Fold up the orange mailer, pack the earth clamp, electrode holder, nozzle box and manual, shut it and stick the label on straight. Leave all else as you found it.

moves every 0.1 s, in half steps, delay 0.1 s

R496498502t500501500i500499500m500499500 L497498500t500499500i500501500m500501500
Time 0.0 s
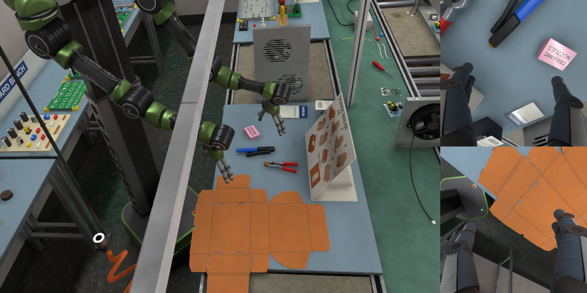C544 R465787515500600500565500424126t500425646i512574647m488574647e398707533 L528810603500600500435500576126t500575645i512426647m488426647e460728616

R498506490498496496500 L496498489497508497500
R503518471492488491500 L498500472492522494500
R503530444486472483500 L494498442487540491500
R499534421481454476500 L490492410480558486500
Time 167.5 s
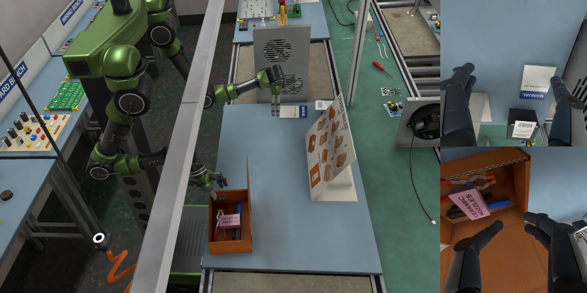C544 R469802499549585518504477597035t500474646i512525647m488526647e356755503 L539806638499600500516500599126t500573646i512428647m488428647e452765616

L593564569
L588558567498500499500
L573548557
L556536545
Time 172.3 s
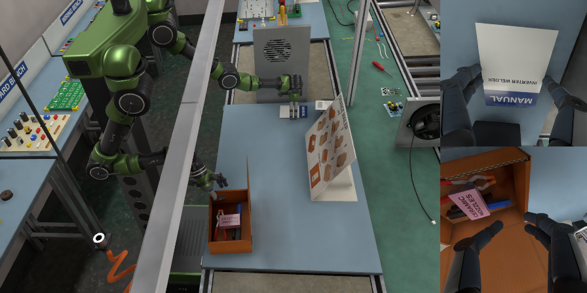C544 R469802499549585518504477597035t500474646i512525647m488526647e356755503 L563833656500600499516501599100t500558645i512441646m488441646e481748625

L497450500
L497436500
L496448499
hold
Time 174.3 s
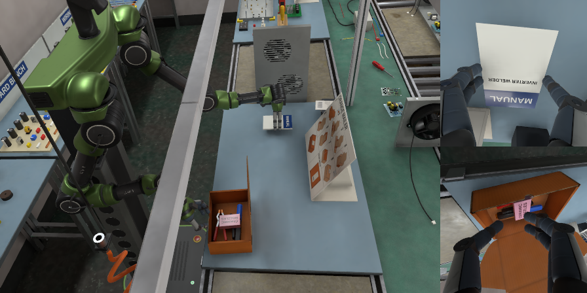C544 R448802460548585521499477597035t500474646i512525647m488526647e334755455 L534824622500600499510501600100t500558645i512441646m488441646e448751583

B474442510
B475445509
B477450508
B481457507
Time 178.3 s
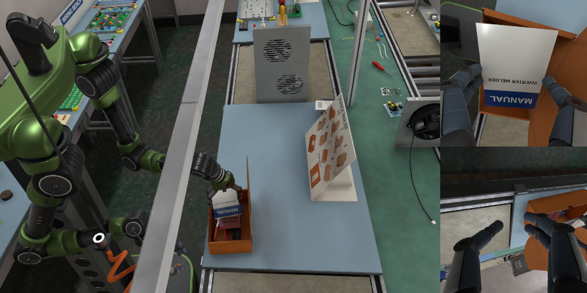C544 R431802423547585523495477597035t500474646i512525647m488526647e318755417 L472807485498600501600502507100t500558645i512441646m488441646e384770526

L507506467497512497500
L502502488
hold
hold
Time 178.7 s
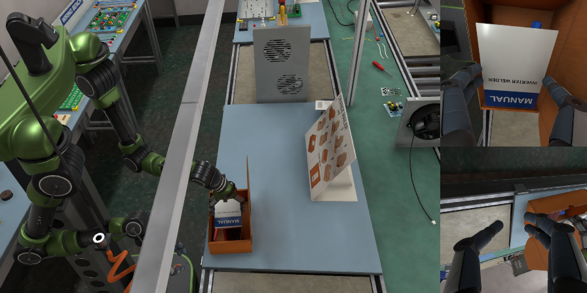C544 R431802423547585523495477597035t500474646i512525647m488526647e318755417 L473808479499600500600501499100t500558645i512441646m488441646e385770525

hold
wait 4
L500518503
L499540504
L499556504
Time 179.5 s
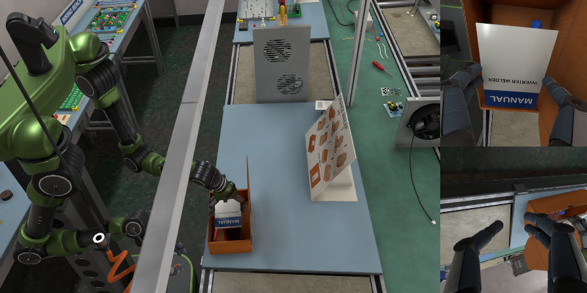C544 R431802423547585523495477597035t500474646i512525647m488526647e318755417 L473809479499600500600501499100t500558645i512441646m488441646e385770525

L499558504
L497550503
L499540502
L499526502
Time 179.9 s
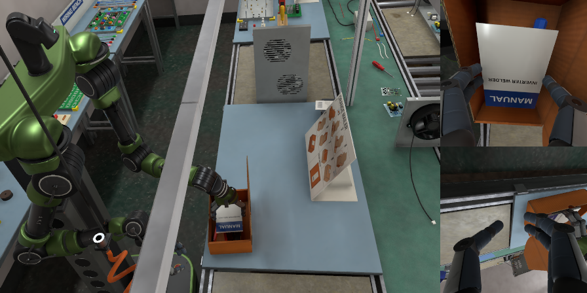C544 R431802423547585523495477597035t500474646i512525647m488526647e318755417 L473819479499600500600501499100t500558645i512441646m488441646e384770526

hold
hold
hold
hold
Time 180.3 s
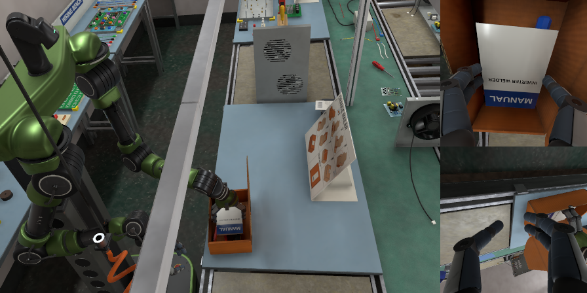C544 R431802423547585523495477597035t500474646i512525647m488526647e318755417 L473821479499600500600501499100t500558645i512441646m488441646e383770526

Lt500488501i500510501m500511501
Lt500496501i500503501m500504501
Lt500501500i500499500m500499500
Lt500502500i500498500m500498500
Lt500503500i500497500m500497500
Lt500503500i500497500m500497500
Lt500503500i500499500
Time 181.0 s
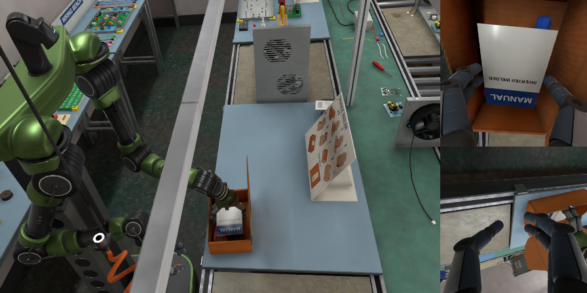C544 R431802423547585523495477597035t500474646i512525647m488526647e318755417 L473821479499600500600501499107t500562645i512438647m488438646e383770526

Lm500499500
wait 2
L497496500
L497480500
L499462502
L499446502m500501500
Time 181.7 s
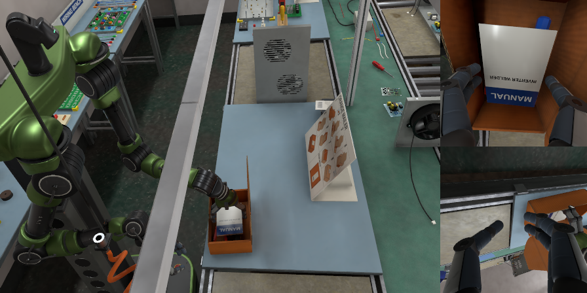C544 R431802423547585523495477597035t500474646i512525647m488526647e318755417 L473819479499600500600501499109t500563645i512438647m488437646e384770526

L499440502
L497454500
hold
hold
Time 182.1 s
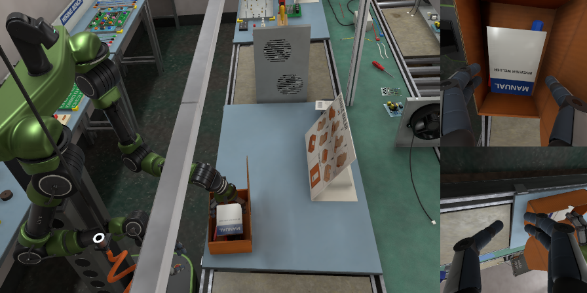C544 R431802423547585523495477597035t500474646i512525647m488526647e318755417 L473811479500600500600500499108t500563645i512438647m488438646e384770525

L499496502
hold
hold
R514488514506496502500t500492500i500508500m500508500 L501492508490490505500t500491500i500509500m500509500
R533478529510492506500t500483500i500517500m500516500 L500486518479480509500t500487500i500512500m500513500
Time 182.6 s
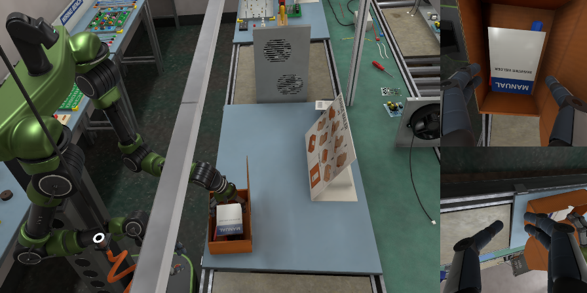C544 R431802424547585524494476597037t500473646i512526647m488527647e319755417 L473811479499600499600501500106t500562645i512439647m488440646e384770525

R561462549518484510500t500476500i500524500m500524500 L501476533464466514500t500487500i500512500m500513500
R583454563524476512500t500473500i500527500m500527500 L499470544452456519500t500488500i500512500m500513500
R601446576523468509500t500477500i500523500m500523500 L500464552442446524500t500487500i500512500m500513500
R611446579522462505500m500515499 L499460557438442526500t500498500i500501500m500502500
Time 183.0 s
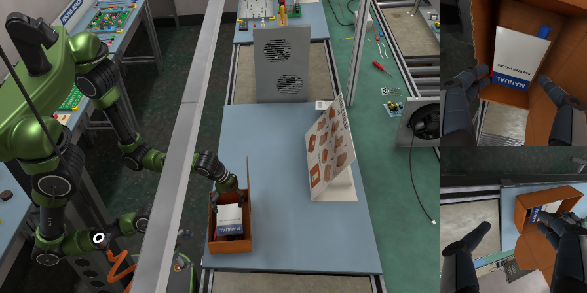C544 R441796431540584536487466593087t500447646i512551647m488551647e330762419 L473807484493597479598511517078t500548645i512453647m488454646e384770527

R622448567523462498500 L499456557438440529500t500491500i500506500m500507500
R629454547526462494500 L496456557438438529500t500497500m500503500
R636462510534466485500 L496456557440438530500t500495500m500505500
R639472476539468478500 L495458559440438530500t500497500
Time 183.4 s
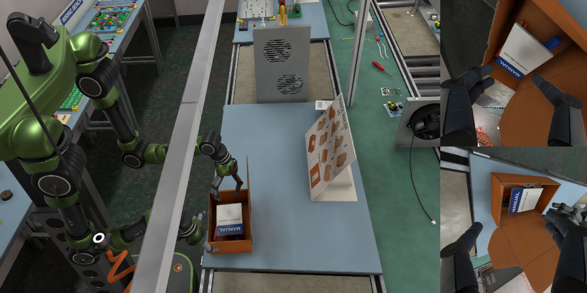C544 R461789442530578554468454583108t500437646i512561647m488562646e356770423 L473800492492582444584536541063t500540645i512459647m488461646e382771532

R638482452539472473500 L498458558440440533500t500486498i500509499m500510499
R633490445534474469500 L498460558440440533500t500499500i500502500m500501500
R614496453527478468500 L502460557439442535500t500503500m500499500
R588500465519482472500 L502462557439442535500t500507501
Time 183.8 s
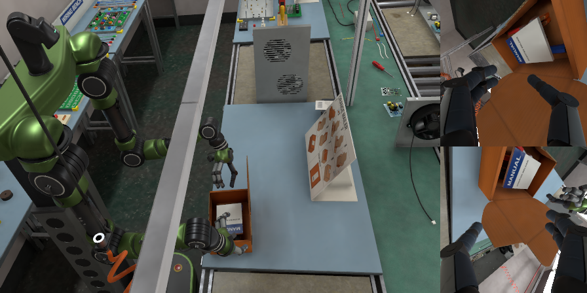C544 R483785437529560574448445565108t500437646i512561647m488562646e376771423 L473793501503558419558565549052t500534645i512464646m488466646e378771534

R554500477 L506464555438444539500
R525500490505496488500 L510464553438446539500
L515466547440448543500
L522470542439452547500
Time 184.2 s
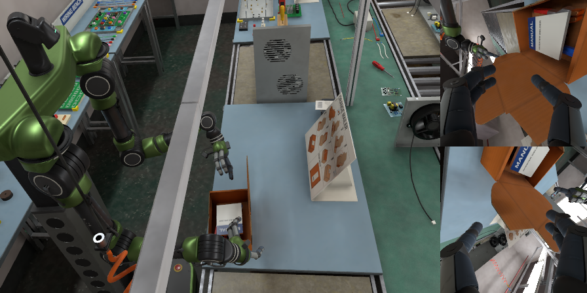C544 R493785433530552580438447558108t500437646i512561647m488562646e385770420 L476786510525526407524592532059t500539646i512462647m488463646e376771535

L530472533440456552500
L539476525439460556500
L547478516442466561500
L550480509443474567500
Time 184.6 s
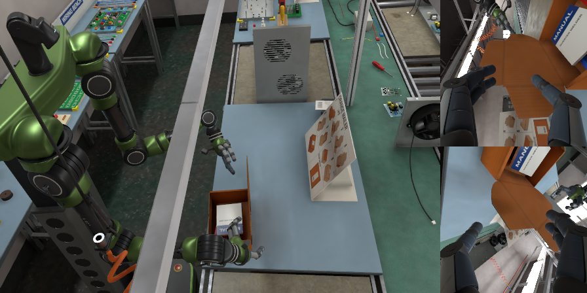C544 R493785433530552580438447558108t500437646i512561647m488562646e384770420 L482781515542505409489599501060t500539646i512462647m488463646e379771537

L554478499447482571500
L554480486448488574500
L552480470452496575500
L548480459456502573500
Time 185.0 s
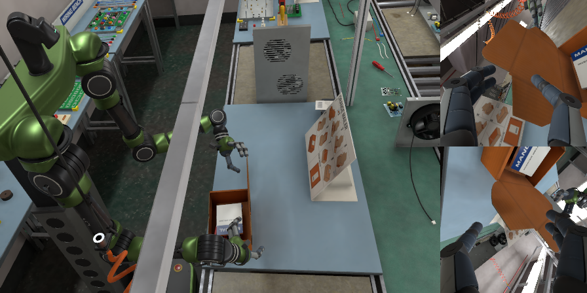C544 R493785433530552580438447558108t500437646i512561647m488562646e384770420 L491778514550497413453583470060t500539646i512462647m488463646e390769540

L539480452465508565500
L528482455474510552500
L514488468486510532500
hold
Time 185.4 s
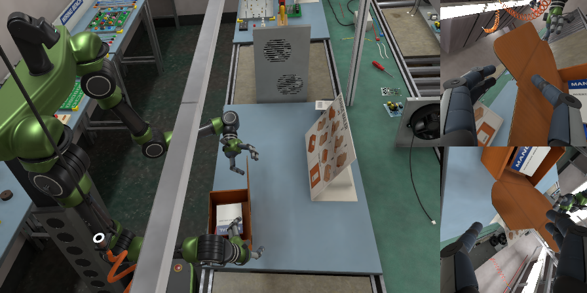C544 R493785433530552580438447558108t500437646i512561647m488562646e384770420 L497775506546498411429558461060t500539646i512462647m488463646e400766541

L501496493
L498498499499500502500
hold
hold
L496498499506504490500
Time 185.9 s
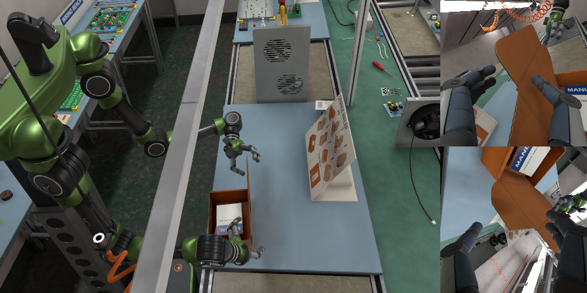C544 R493785433530552580438447558108t500437646i512561647m488562646e384770420 L497775506546498411427556461060t500539646i512462647m488463646e401766541

L494496500515508476500
L494494500528512458500
L494494500537516445500
L494494500543518434500
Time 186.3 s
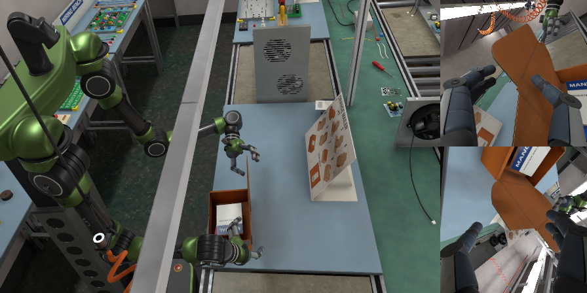C544 R493785433530552580438447558108t500437646i512561647m488562646e384770420 L497775506542499409432566468060t500539646i512462647m488463646e401766541

L492494501545516428500
L483496501545506423500
L476498501543498419500
L469502497540490416500
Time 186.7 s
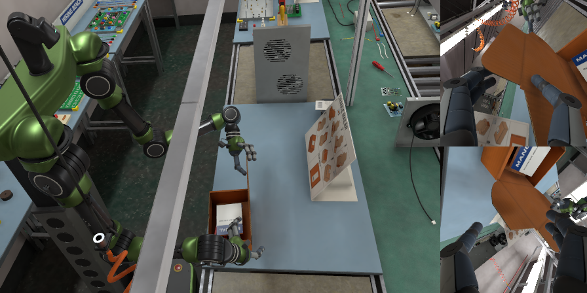C544 R493785433530552580438447558108t500437646i512561647m488562646e384770420 L495774506537507407467594494060t500539646i512462647m488463646e396768539

L468506491540488416500
L469516490540488416500
L474526488540490419500i500503500
L478542489537492429500i500504500
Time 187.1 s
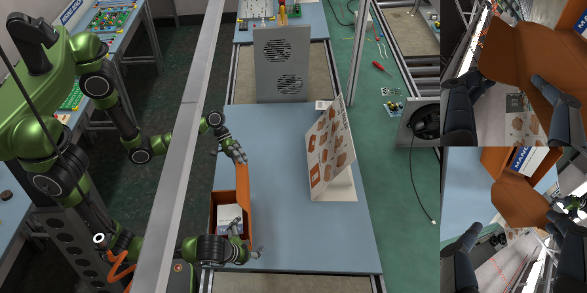C544 R492785433530552580438447558108t500437646i512561647m488562646e384770420 L490775505545509411511598515060t500538645i512459646m488463646e378771535

L481558489529494441500i500505500
L485572493521496460500t500505500i500507500
L490580494514498475500i500508500
L490574494512498476500t500505500i500509500
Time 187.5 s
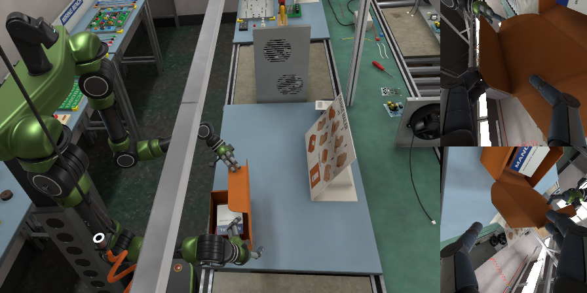C544 R492785433530552580438447558108t500437646i512561647m488562646e385770420 L488784504550507414539587530060t500536645i512457646m488463646e367771533

L490560494515498473500t500506500i500510500
L491540495512498476500i500510500
L493524496t500505501i500510500
hold
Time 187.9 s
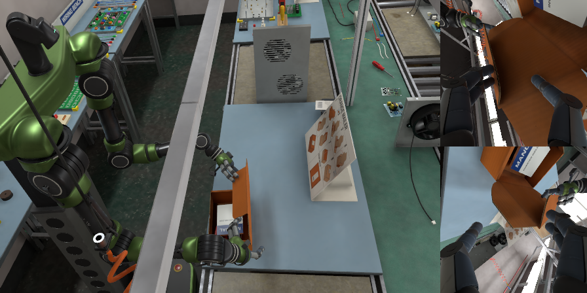C544 R493785433530552580438447558108t500437646i512561647m488562646e384770420 L486792503551507414550578536062t500540645i512461647m488461646e363771533

L497506500t500498500i500504499m500502500
Lt500493499i500504499m500504500
Lt500491499m500505500
L498502506t500496500i500502500m500502500
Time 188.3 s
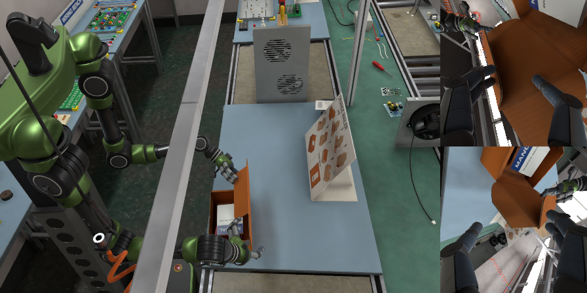C544 R493785433530552580438447558108t500437646i512561647m488562646e384770420 L486793503551507414552577537060t500539645i512462647m488462646e363771533

L493500520t500510502i500492501m500491501
L490500533t500524501i500480500m500480500
L486498544t500527500i500478500m500477500
L483498551i500481499m500481499
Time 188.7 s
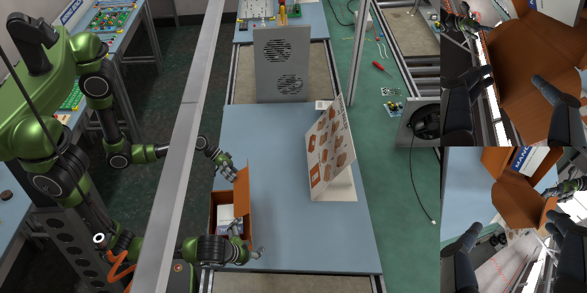C544 R493785433530552580438447558108t500437646i512561647m488562646e384770420 L485793506551507415551577537083t500549647i512450648m488449647e362771532

L479498561t500511499i500490499m500488499
L480490567507506498500t500507499i500497499m500494499
L481478568521518494500t500502500
L490464565535528490500i500501500m500503500
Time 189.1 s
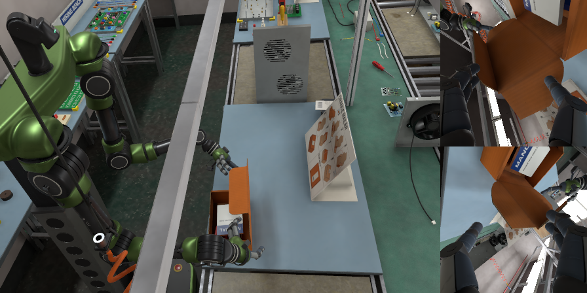C544 R493785433530552580438447558108t500437646i512561647m488562646e384770420 L483793514551507414551577537112t500563646i512437647m488433646e362771531

L503460558547530491500t500499500m500505501
L523462544552528494500t500499500m500505501
L545468528552520497500
L556476511547512501500
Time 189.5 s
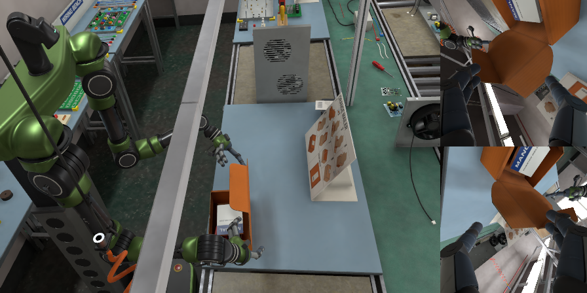C544 R493785433530552580438447558108t500437646i512561647m488562646e384770420 L483788524538525411561565545110t500564646i512438647m488436646e370771534

L556484503540506502500
L544490498529502503500
hold
L510498498507500501500
